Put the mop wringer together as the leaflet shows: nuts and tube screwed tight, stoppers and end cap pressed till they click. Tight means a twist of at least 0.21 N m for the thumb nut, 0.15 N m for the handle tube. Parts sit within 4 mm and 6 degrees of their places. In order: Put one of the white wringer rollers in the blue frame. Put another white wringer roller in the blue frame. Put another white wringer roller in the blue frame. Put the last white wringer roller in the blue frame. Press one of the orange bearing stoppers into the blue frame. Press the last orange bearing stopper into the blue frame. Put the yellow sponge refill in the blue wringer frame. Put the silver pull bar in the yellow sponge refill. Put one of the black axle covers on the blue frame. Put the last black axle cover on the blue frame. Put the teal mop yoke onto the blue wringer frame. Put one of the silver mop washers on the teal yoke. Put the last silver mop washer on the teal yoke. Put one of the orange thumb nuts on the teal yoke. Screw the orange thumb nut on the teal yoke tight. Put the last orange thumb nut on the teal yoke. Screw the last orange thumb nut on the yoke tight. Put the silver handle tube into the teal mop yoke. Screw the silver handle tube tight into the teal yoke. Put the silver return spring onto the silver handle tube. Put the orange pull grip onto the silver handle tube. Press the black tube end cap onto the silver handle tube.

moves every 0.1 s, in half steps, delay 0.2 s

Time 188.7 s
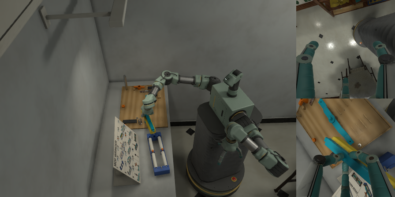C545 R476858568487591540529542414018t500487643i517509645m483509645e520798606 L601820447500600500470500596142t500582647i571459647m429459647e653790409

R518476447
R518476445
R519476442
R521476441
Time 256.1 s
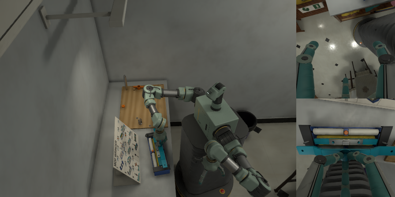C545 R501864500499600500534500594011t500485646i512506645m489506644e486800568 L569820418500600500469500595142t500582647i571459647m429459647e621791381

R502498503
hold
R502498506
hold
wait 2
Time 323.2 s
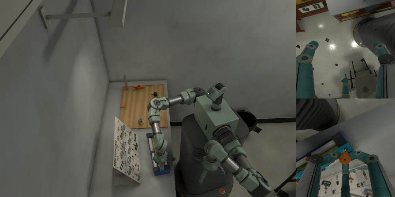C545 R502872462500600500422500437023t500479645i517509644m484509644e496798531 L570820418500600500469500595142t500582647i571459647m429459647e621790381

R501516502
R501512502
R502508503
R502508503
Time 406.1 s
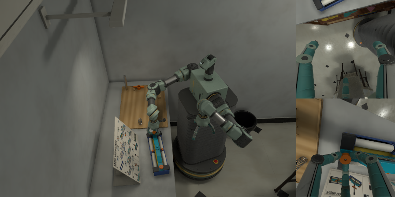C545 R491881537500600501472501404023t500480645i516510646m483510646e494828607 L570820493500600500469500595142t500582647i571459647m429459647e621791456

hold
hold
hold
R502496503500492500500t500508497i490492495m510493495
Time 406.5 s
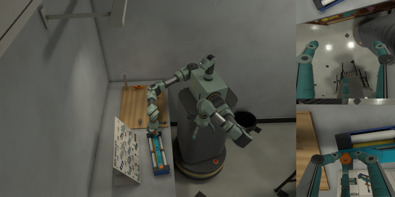C545 R491881537500600501451501413023t500480645i516510646m483510646e495830606 L570820493500600500469500595142t500582647i571459647m429459647e621791456

R502496503500478500500t500503499i496497499m503497499
R502496503500446500500t500499500i501500500m499500500
R502496503500410500500t500498500i502501500m498501500
R501496504500380500500t500497500i503501500m498502500
R501496504499364498500t500496500i504501500m497502500
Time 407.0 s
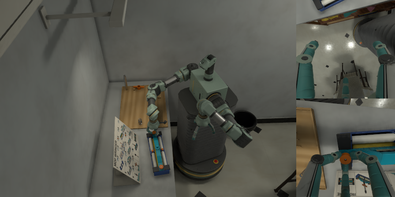C545 R491881537500600501462501408025t500479646i517511646m481510646e495829607 L570820493500600500469500595142t500582647i571459647m429459647e621791456

R501496504499356498500m498502500e496472498
R502498503501354497500i503501500m497502500
R501496502500352500500t500498500i503501500m498502500
R501496502500352500500
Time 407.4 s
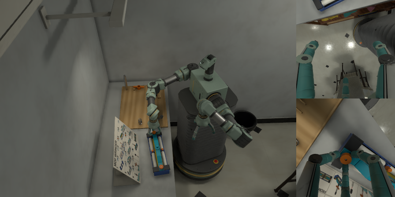C545 R491880537500600501544501410034t500475646i521513646m478512646e493823607 L570820493500600500469500595142t500582647i571459647m429459647e621791456

R501496502500352500500t500498501
R502498503502354499500
R502498503501354497500
R501496502501352497500e503482493
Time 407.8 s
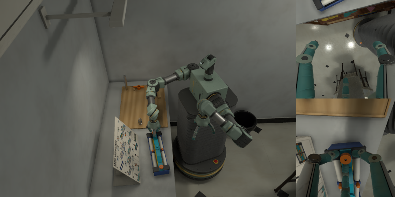C545 R491880537499600501594501465038t500473646i523514647m477513646e493819607 L570820493500600500469500595142t500582647i571459647m429459647e621791456

R501496502499352498500
R501496502499352498500
R502498503500352500500
R502498503500352500500
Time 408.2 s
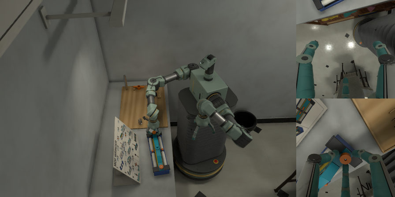C545 R491880537500600501588499548039t500472647i524514647m477513646e493815607 L570820493500600500469500595142t500582647i571459647m429459647e621791456

R502498503500352500500
R502496503501352497500
R501496502501352497500
R501496502502352499500
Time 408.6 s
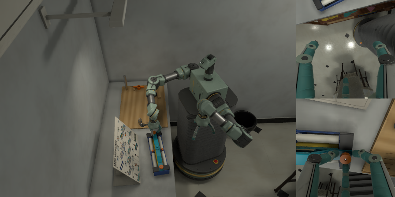C545 R491881537499600501509499600039t500472647i524514647m477513646e494810606 L570820493500600500469500595142t500582647i571459647m429459647e621791456

R502498503500352500500
R502498503499352498500
R502496503499352498500e502494496
R501496502501354497500t500505500i497498500m503498500
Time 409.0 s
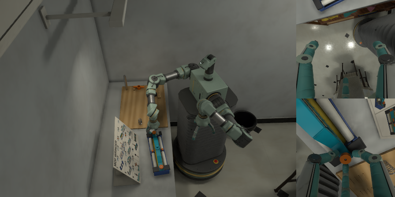C545 R491881537499600501430499572039t500472647i524514647m477513646e494806606 L570820493500600500469500595142t500582647i571459647m429459647e621791456

R499498503502352499500i496498500m504498500
R499498503500360500500t500506500i496498500
R502496503500400500500t500505500i496498500m504498500
R502496503500446500500t500502500i498499500m501499500
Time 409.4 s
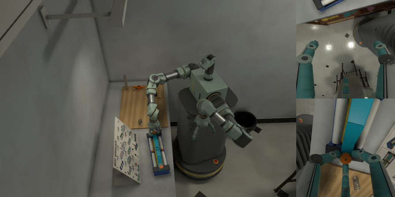C545 R491880537500600501400500505033t500476647i522513647m479512646e495805605 L570820493500600500469500595142t500582647i571459647m429459647e621791456

Rt500504498i495497498m505497498
Rt500508496i490494495m510494495
Rt500511495i487491493m514493493
hold
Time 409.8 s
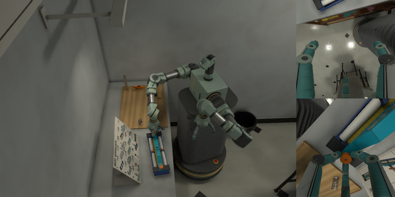C545 R491880537499600501408500461026t500480646i518511646m482510646e495804605 L570820493500600500469500595142t500582647i571459647m429459647e621791456

R502496503500526500500
R502498503500570500500i488492493m512493494
R502498503498612501500t500511495i487492493
R501498502498636501500i486492493m512492494
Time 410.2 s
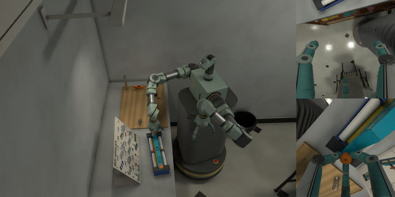C545 R491881537499600501405500468024t500481646i518510646m483511645e495804605 L570820493500600500469500595142t500582647i571459647m429459647e621791456

R501498502498642501500m513491493e497520499
R501498502498644501500
R502498503499646503500
R502498503499646503500
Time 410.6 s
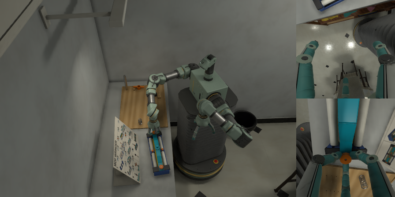C545 R491881537500600501414500552023t500481646i517510646m483510645e494806606 L570820493500600500469500595142t500582647i571459647m429459647e621791456

R501498502499646503500
R501498502498646501500e498522501
R499498503498646501500
R501498504498644501500
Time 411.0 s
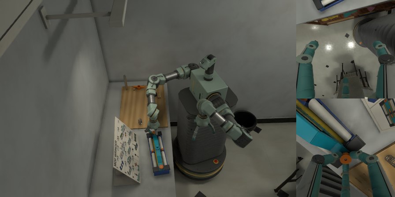C545 R491881537499600501472499596023t500481646i517510646m483510645e494808606 L570820493500600500469500595142t500582647i571459647m429459647e621791456

R501498504500644500500
R501498504501646502500e499528498 Le497500499
R501498504501646502500
R501498504499646503500
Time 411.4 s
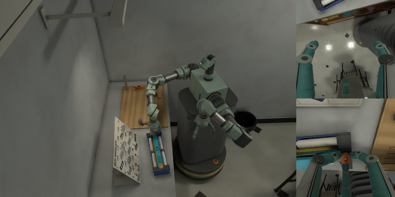C545 R491881537500600501553500585023t500481646i517510646m483510645e494811607 L570820493500600500469500595142t500582647i571459647m429459647e621791456

R501498504498646501500
R501498504498646501500
R502500503500646500500
R502500503500646500500
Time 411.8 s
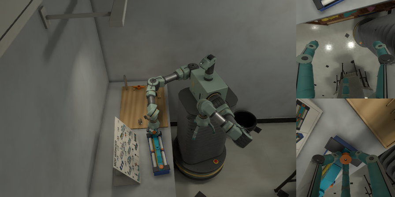C545 R491881537500600501599500516023t500481646i517510646m483510645e493816607 L570820493500600500469500595142t500582647i571459647m429459647e621791456

R502500503501646502500m512490493
R503500505501644502500e506536494
R503500505500644500500
R503500505498646501500i484494493m511488494
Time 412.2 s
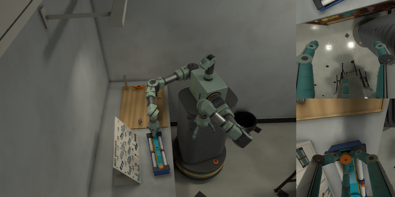C545 R490881537499600501570501429023t500481646i518508646m484511645e493821607 L570820493500600500469500595142t500582647i571459647m429459647e621791456

R503500505498646501500
R505500504500646500500i481497492m508488494
R507500503500622500500
R506500501500576500500i479500492m506489495
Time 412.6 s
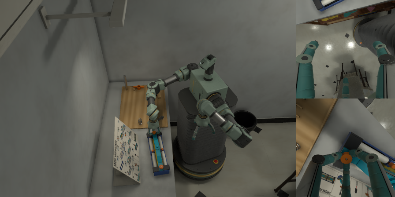C545 R490881537499600501504501400023t500481646i521506646m486510645e494826607 L570820493500600500469500595142t500582647i571459647m429459647e621791456

Rm508486493
Ri481504493m508484493
R501498502500504500500i481506493m508483493
hold
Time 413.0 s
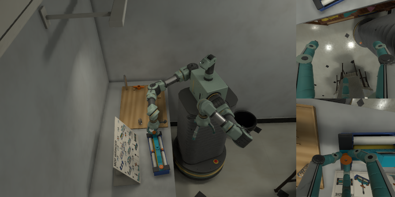C545 R491881537500600501462501408022t500482645i519503645m485513645e494829607 L570820493500600500469500595142t500582647i571459647m429459647e621791456

Rt501510495i480508493m507482493
Rt500508497i485502495m508489495
Rt500503499i495501499m502495499
R499496503t500499500i501500500m499500500
R501494502t500498500i502502500m498500500
R501488502t500497500i502503500m497501500
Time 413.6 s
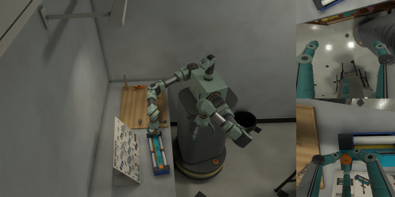C545 R491881537499600501461501408023t500481646i520502645m485514645e495829607 L570820493500600500469500595142t500582647i571459647m429459647e621791456

R501476502t500496500i503504500m496501500
R502468503t500492500i506508501m493502501
R502472503i504508501m493501501
R502484503i502507501
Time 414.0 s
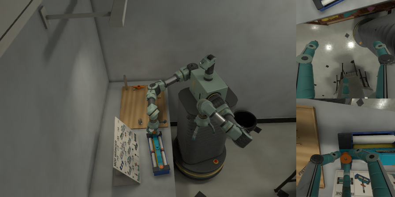C545 R491880537500600501461501408030t500478646i523505645m482515645e494828607 L570820493500600500469500595142t500582647i571459647m429459647e621791456

Rt500498501i500504501m497500501
Ri500503501
hold
Ri500501500m499500500
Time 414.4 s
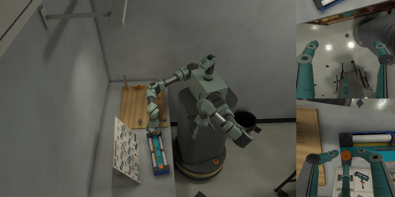C545 R491877537500600501460501408043t500471647i526514646m475515647e494826607 L570820493500600500469500595142t500582647i571459647m429459647e621791456

R501492502 L502494503
R502480503e502488496 L502480503e500482500
R502462503e502470496 L502462503e500464500
R502444503e502452496 L502444503e500446500
R502434503e502440496 L502434503e498440501
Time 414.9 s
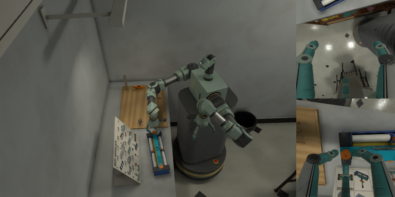C545 R491874537500600501461501408044t500470647i526515647m474515647e494824607 L570817493500600500469500595142t500582647i571459647m429459647e621788456

R502434503e502440496 L502434503e498440501
R501438502e502444496 L499438503e497444499
R501446502e502448496 L499444503e497448499
R501456502e502456496 L501456502e499454498
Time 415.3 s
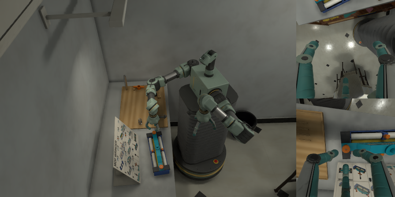C545 R491864537500600501461501408044t500470647i526515647m474515647e494816607 L570808493500600500469500595142t500582647i571459647m429459647e621781456

R502472503e502470496 L502472503e501470497
R502486503
hold
hold
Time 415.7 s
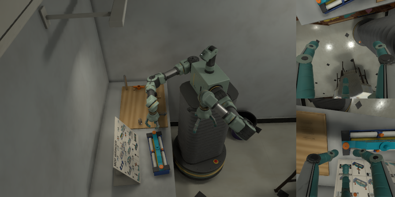C545 R491858537500600501461501408044t500470647i526515647m474515647e494808607 L570801493500600500469500595142t500582647i571459647m429459647e621772456

hold
hold
R489486534500496500500
R474476565500492500500
R458464603500488500500
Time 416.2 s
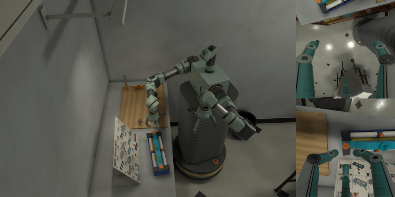C545 R490858538500600501461501408044t500470647i526515647m474515647e494808608 L570801493500600500469500595142t500582647i571459647m429459647e621772456

R449460622498484501500
R444456633500482500500
R444454636500480500500
R443456639500480500500
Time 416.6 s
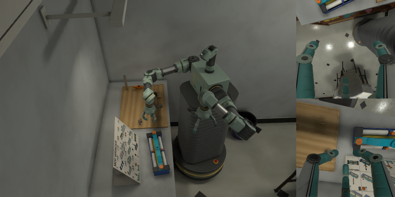C545 R483853554499600501468500405044t500470647i526515647m474515647e489805620 L570801493500600500469500595142t500582647i571459647m429459647e621772456

R443458639500478500500
R441462640502476499500
R441464640502476499500
R441470642502474499500
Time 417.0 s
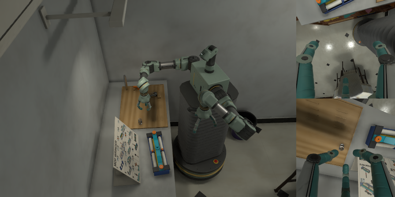C545 R474846577499600500479500402044t500470647i526515647m474515647e485799643 L570801493500600500469500595142t500582647i571459647m429459647e622772456

R441474642500474500500
R442480644500474500500
R439484644500474500500
R439488644500474500500
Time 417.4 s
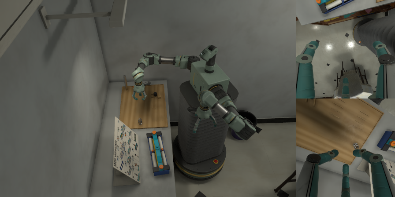C545 R462841603499600500496500400044t500470647i526515647m474515647e487793669 L570801493500600500469500595142t500582647i571459647m429459647e622772456

R439490644500474500500
R440494645500474500500
R439498644500476500500
R441504642500476500500
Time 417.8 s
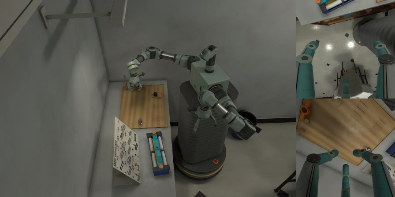C545 R451839628500600500512500401044t500470647i526515647m474515647e493790684 L570801493500600500469500595142t500582647i571459647m429459647e622772456

R441508642500476500500
R441512642501478502500
R441516642501480502500
R441520640501480502500
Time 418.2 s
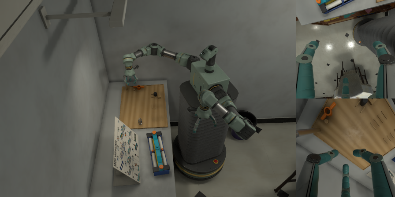C545 R442840649500600499524499403044t500470647i526515647m474515647e497789692 L570801493500600500469500595142t500582647i571459647m429459647e622772456

R444522636501482502500
R449524625501484502500
R456526611503488501500
R465530588503492501500
